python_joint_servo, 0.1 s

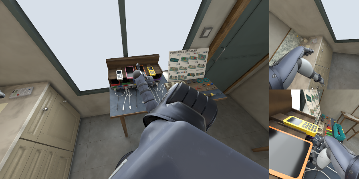R joints 8 15 31 93 -34 -97 101, 368 -612 77, 22 -27 -94, -71 -71 4, 1, tips 18 36 106, 18 58 109, 7 45 63, -10 43 56, -22 42 51. L joints 84 15 -50 88 45 -108 51, 607 61 455, 0 0 -100, -100 0 0, 96, tips 15 12 123, 21 -106 124, 4 -106 125, -13 -107 122, -28 -104 102. Torso joints 844. Base. Head -53 50. Camera 96 -60 691, 39 -51 -76, -79 -61 0
right.servo_j([0.142, 0.269, 0.541, 1.625, -0.590, -1.695, 1.767])
right.gripper.move(0.001)
right.move_thumb(0.018, 0.036, 0.106)
right.move_index(0.018, 0.058, 0.109)
right.move_middle(0.007, 0.045, 0.063)
right.move_ring(-0.010, 0.043, 0.056)
right.move_little(-0.022, 0.042, 0.051)
left.servo_j([1.466, 0.267, -0.880, 1.541, 0.794, -1.883, 0.883])
left.gripper.move(0.096)
left.move_thumb(0.015, 0.012, 0.123)
left.move_index(0.021, -0.106, 0.124)
left.move_middle(0.004, -0.106, 0.125)
left.move_ring(-0.013, -0.107, 0.122)
left.move_little(-0.028, -0.104, 0.102)
torso.move(0.844)
base.move(0.000, 0.000, 0.000)
head.move(-0.917, 0.868)

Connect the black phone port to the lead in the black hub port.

right.servo_j([0.167, 0.276, 0.539, 1.593, -0.601, -1.694, 1.782])
right.gripper.move(0.000)
right.move_thumb(0.022, 0.059, 0.090)
right.move_index(0.024, 0.035, 0.091)
right.move_middle(0.007, 0.044, 0.063)
left.servo_j([1.467, 0.263, -0.883, 1.533, 0.792, -1.880, 0.881])
